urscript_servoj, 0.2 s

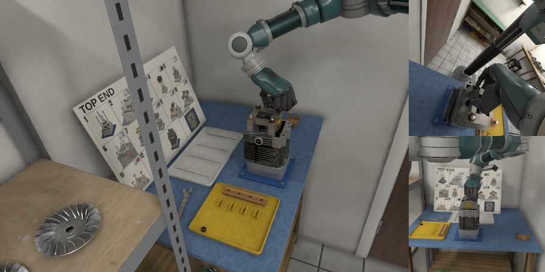R joints 92 45 -111 78 122 -103 -139, 470 -247 1002, -6 0 -100, -98 17 6, 3, tips 17 33 106, 19 59 108, 7 44 74, -10 41 65, -21 39 59. Torso joints 788. Base. Camera 307 493 1443, 41 -72 -57, -90 -43 -10
servoj([1.6121, 0.7772, -1.9369, 1.3574, 2.1225, -1.7964, -2.4341])
rq_move(246)
set_thumb([0.017, 0.033, 0.106])
set_index([0.019, 0.059, 0.108])
set_middle([0.007, 0.044, 0.074])
set_ring([-0.010, 0.041, 0.065])
set_little([-0.021, 0.039, 0.059])
set_torso([0.788])
set_base([0.000, 0.000, 0.0000])

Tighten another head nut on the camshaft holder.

servoj([1.5875, 0.8530, -1.8935, 1.3573, 2.2116, -1.6971, -2.2121])
rq_move(255)
set_thumb([0.018, 0.041, 0.103])
set_index([0.019, 0.052, 0.104])
set_middle([0.007, 0.044, 0.071])
set_ring([-0.010, 0.041, 0.063])
set_little([-0.021, 0.039, 0.057])
